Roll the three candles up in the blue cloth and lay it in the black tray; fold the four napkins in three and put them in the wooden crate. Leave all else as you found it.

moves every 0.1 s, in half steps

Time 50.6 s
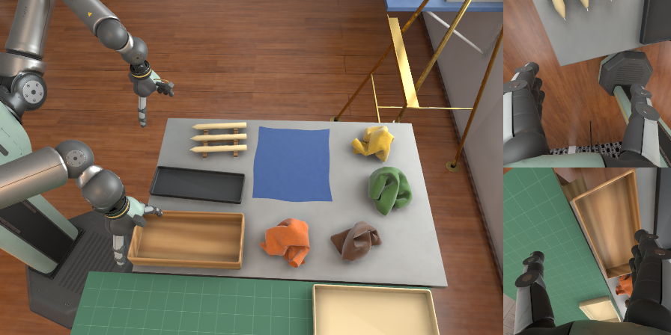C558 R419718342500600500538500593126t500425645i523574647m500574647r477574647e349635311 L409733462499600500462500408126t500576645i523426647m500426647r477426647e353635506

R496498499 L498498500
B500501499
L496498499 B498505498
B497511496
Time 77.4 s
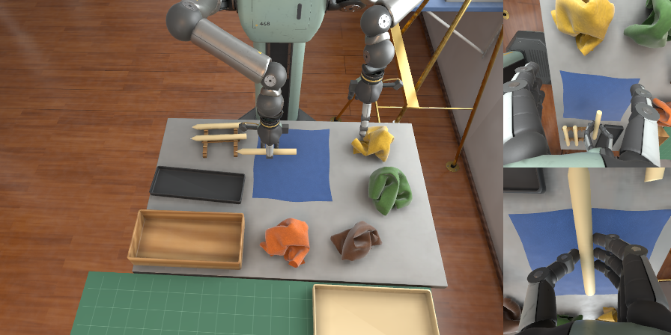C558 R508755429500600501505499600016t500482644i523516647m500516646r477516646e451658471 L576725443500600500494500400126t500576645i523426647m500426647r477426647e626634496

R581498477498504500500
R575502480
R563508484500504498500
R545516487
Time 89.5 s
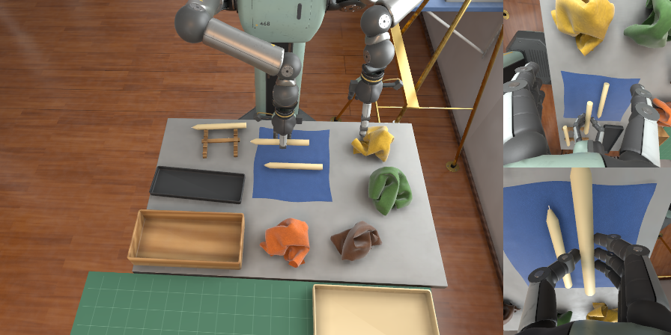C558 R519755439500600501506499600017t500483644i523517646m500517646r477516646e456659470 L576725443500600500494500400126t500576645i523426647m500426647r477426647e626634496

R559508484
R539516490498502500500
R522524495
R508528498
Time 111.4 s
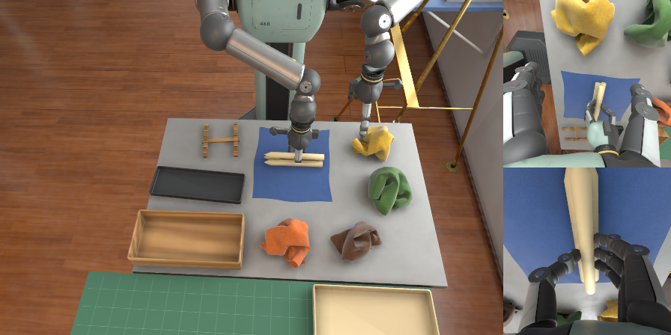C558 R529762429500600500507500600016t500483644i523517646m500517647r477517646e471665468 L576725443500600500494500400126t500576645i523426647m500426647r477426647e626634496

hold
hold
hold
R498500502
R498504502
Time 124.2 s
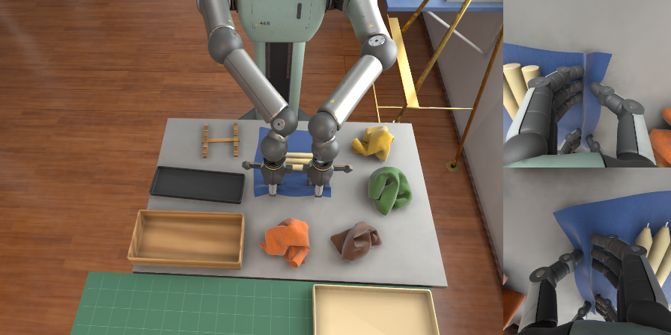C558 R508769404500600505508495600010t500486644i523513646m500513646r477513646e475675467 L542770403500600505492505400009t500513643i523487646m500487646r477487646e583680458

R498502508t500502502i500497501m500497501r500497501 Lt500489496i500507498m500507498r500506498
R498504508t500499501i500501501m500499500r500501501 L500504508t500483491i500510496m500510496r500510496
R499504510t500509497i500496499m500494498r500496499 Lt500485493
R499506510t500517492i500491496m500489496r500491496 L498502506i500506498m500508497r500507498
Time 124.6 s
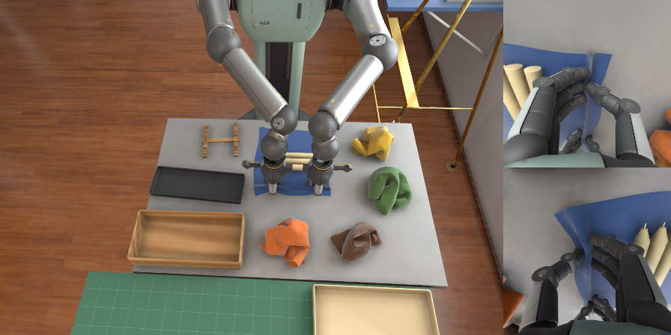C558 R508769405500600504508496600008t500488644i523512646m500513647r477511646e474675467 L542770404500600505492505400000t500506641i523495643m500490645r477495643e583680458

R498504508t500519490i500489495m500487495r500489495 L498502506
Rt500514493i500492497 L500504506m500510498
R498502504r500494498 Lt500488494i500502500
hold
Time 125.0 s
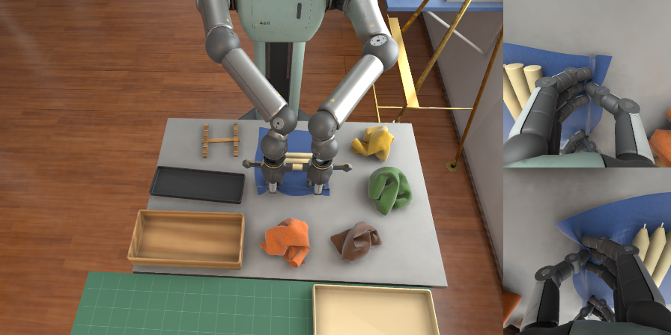C558 R508770405501600505508495600000t500494642i523502643m500511646r477503643e473675467 L542770404500600505492505400000t500506642i523498643m500490645r477498643e584680458

Rt500513493m500489496 Lm500510497
Rr500496499 Li500502500r500502500
Ri500498500
Lt500487493m500511497
Rm500488496 Li500501499r500502499
Rt500514493r500496498 Li500501499
L502502504
R496500506498500500500 L502500506498500498500r500502499
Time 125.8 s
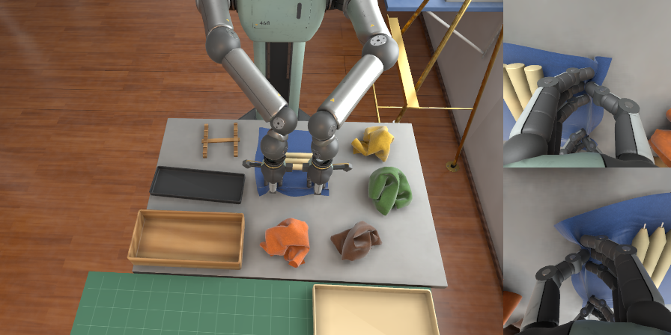C558 R508770405501600505508495600000t500495642i523501643m500511646r477503644e474675467 L542770405500600505492505400000t500506642i523500642m500490645r477499643e584680458

R497494510496500500500 L502494508496500498500
R497486512494500500500m500487496 L503486510494500500500e522482505
R497478514492500500500i500498499r500495498 L503480514490500501500t500487493e528474506
R497474518490500501500t500513493 L503474518488500501500i500501500m500512496r500503499e533470508
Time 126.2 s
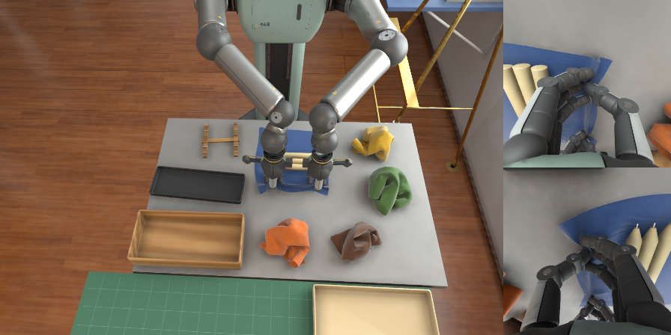C558 R508767407500600500508500600000t500496642i523500643m500512647r477502643e467671467 L542768407500600500492500400000t500505642i523500642m500489646r477498643e589676459

R497472518488500503500m500485495 L503472518488500501500e527466508
R497474520488500503500t500513493 L503472518488500501500t500487493e525462511
R497476520488500501500 L503476520488498501500e525464513
R497476522486500501500i500499500m500485494 L503476522486498501500m500513495
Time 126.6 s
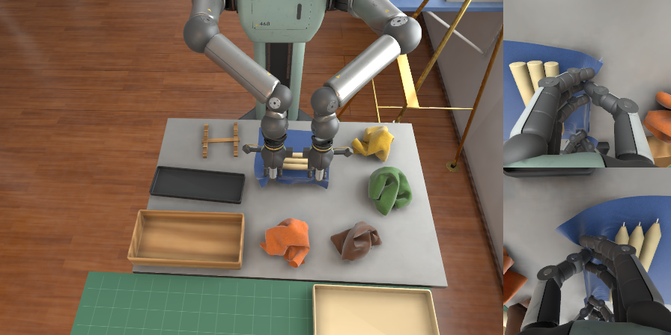C558 R508761411499600491507509599000t500497642i523499642m500512648r477502644e459665468 L543762410500600491492491401000t500505642i523501642m500489647r477498643e596668462

R497476522486502501500 L503478524486500499500
R497478524486502501500r500495498 L504478526486500499500
R498482526486500501500 L504480526486500501500
R498486528486500501500 L504484528486500501500
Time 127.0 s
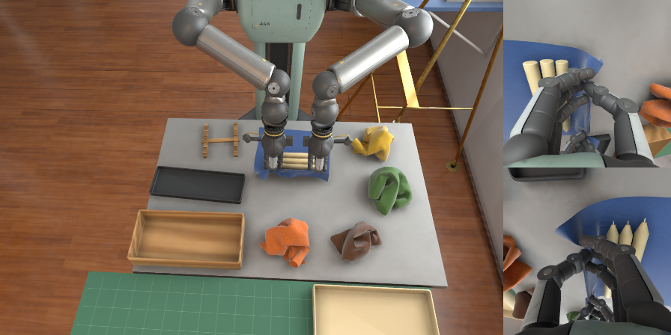C558 R508757416499598480508520598000t500497642i523499643m500512648r477502644e453661470 L543758415499598480492480402000t500505642i523501642m500489647r477498643e603664465

R498488530484500501500 L504488530484500501500t500487493
R498492530484500501500 L504492530484500501500
R498494532484500501500 L502494532484500501500
R498498532484502503500t500513493 L502498532484500501500i500501500
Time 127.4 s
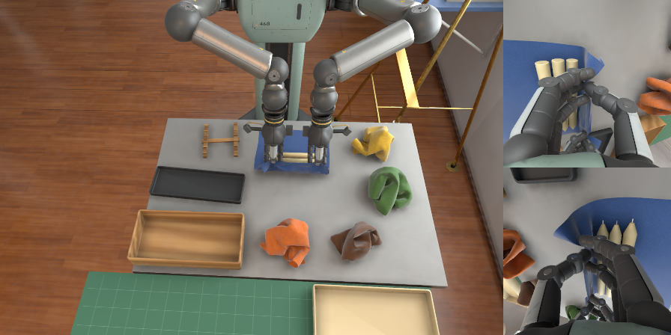C558 R509756422499595468507532595000t500497642i523499642m500512648r477501644e448658471 L543757421498595468492468405000t500505642i523501642m500489647r477498643e609663467

R498502532484502503500i500499500m500484494 L504500532484500501500
R498506532484500501500 L504504532482498499500t500487493
R498508530482500501500 L504508532482498499500r500504499
R498512528480500501500t500514492 L502512530482500501500m500514495
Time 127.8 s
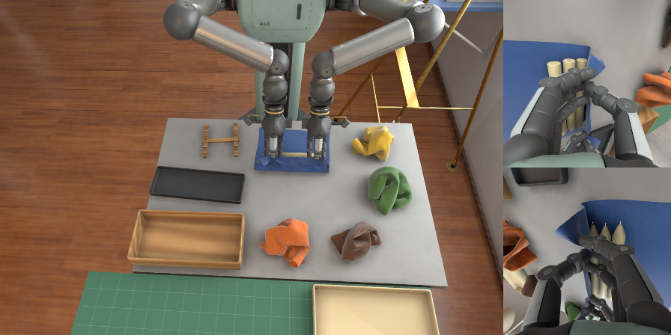C558 R509757427498591458508542591000t500497642i523498643m500512648r477501644e447657471 L544758426498591458492458410000t500504642i523502642m500489647r477498644e611663468

R498516528480500501500 L504516528482500501500
R497518524482500503500 L505518524482500499500t500486493
R497518518484500503500i500499499 L503518520482500499500r500505498
R497514514488502501500 L503514514486500501500i500501500e492506494
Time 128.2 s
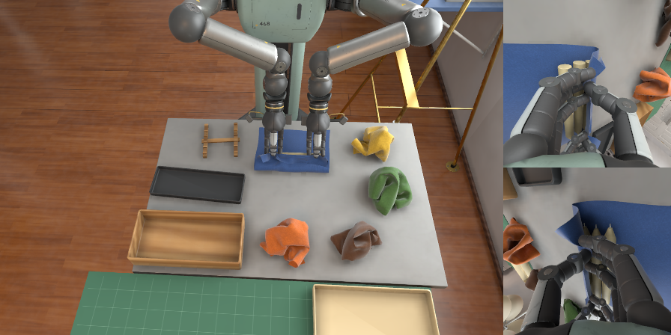C558 R509761432497584446507555584000t500497642i523498642m500513648r477502644e451659470 L544762431497584445492445417000t500504642i523502642m500489647r477498644e610666467

R497510510490502501500 L501510510490500501500t500486492m500515495
R496506506
Li500501500m500516494
hold
L502498502t500485492r500505498
hold
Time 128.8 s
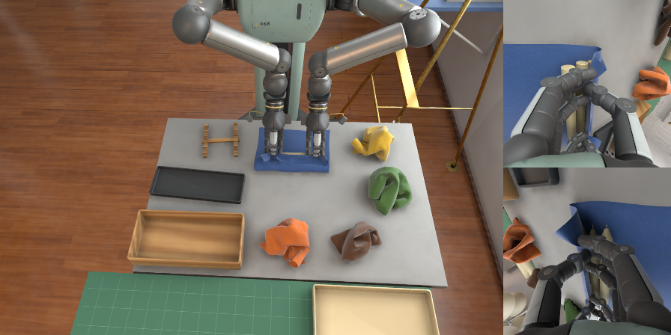C558 R509762433497582443507557582000t500497642i523497642m500513648r477502644e453659470 L544763432497582443493443418000t500504643i523503642m500489648r477498644e609666467

R496500504502500500500 L502498504502500500500
R496500506506500502500 L500498506506500500500i500501500
R498498508508500502500 L500496508508498500500r500506497
R498498508510500499500 L500496508508498500500
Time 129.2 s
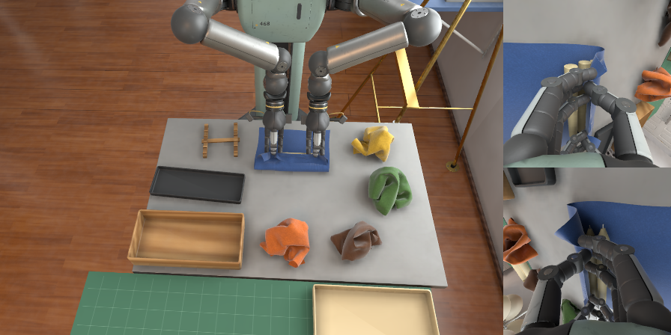C558 R510762434497584446507554584000t500497642i523497642m500513648r477502644e452659470 L544762433497584447493446416000t500504643i523504642m500488648r477499644e610665467

R498498508508500500500 L500496508508500500500t500485491
R498498506506502502500 L500496506506500500500m500517494
R498498504504502502500
R498500502502500500500
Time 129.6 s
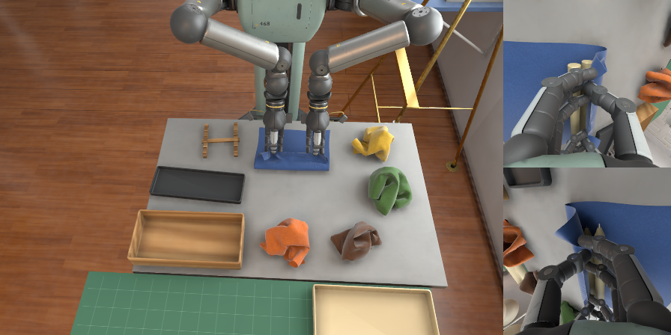C558 R510762435496587450507550586000t500497642i523497642m500513648r477501644e451659470 L544762434497586449493449414000t500504643i523504642m500489648r477499644e610665467

L500498502
hold
hold
R498498502502500500500t500513493 L500498502504500500500r500505498
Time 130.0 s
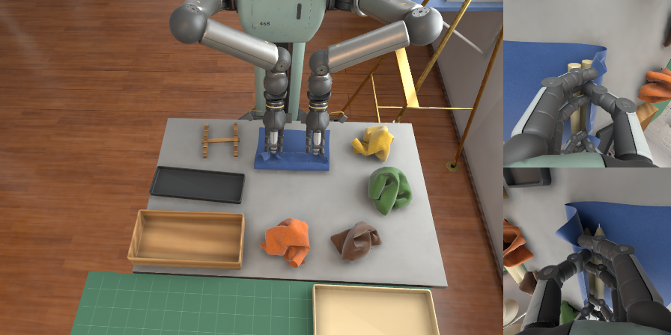C558 R510762435497587450507550586000t500497642i523497642m500513648r477501644e451659470 L544762434497586450493450414000t500504643i523504642m500489648r477499644e610665467

R498498504506500500500t500508496i500503502m500487495r500499500 L500498504506500500500t500490495i500497501m500513495r500502499
R498498504508500500500t500496501i500511504m500495498r500507502 L500498502506498500500t500502500i500489504m500505498r500494502
R498500504508500500500t500493503m500496499r500507503 L500498502508498500500t500505501i500488504m500504498r500493502
R498500504506500500500t500488503i500512503m500500498r500511502e498496502 L498498504508500500500t500510502i500487503m500500498r500489502
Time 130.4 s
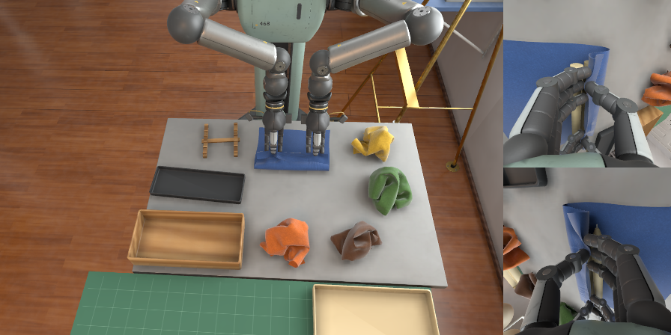C558 R509762436497589455507545589000t500493643i523506645m500511647r477507646e449659470 L544762435498589455493455411000t500507643i523494646m500490647r477494646e611665467

R500498504506500500500t500491503i500505502m500498499r500505502 L498498504508500500500t500507502i500495501m500502498r500495501
R500498504506500500500t500492501i500506501m500503499r500505500 L498498504506500500500t500508502i500495501m500497500r500495501
R500498504508500500500t500498500i500502500m500501500r500501500 L498498504506500500500t500503500m500498500
R500500504508500500500t500496500i500505500m500505500r500504500 L498498504508500500500t500505500i500494500m500494500r500495500
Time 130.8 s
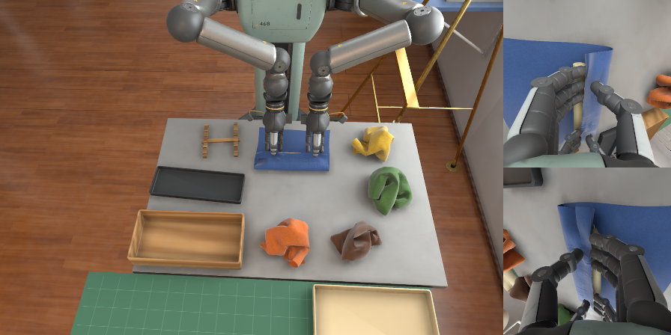C558 R510762436497592460507540591009t500485645i523512647m500512646r477512647e449659471 L544763435498591460493460409008t500514645i523489647m500488646r477488647e611665468

R500500504508502500500t500499500i500502500m500502500r500502500 L500498504508500500500t500501500i500498500m500498500r500498500
R500500506508502500500t500496500i500505500m500505500r500504500 L500500506508500500500t500504500i500496500m500496501r500496500
R500498506508500500500t500499500i500501500m500501500r500501500 L498500506508500500500t500502500i500498500r500498500
R498498504508500498500t500496500i500504500m500504500r500504500 L498498504508500500500t500505500i500495500m500495500r500495500
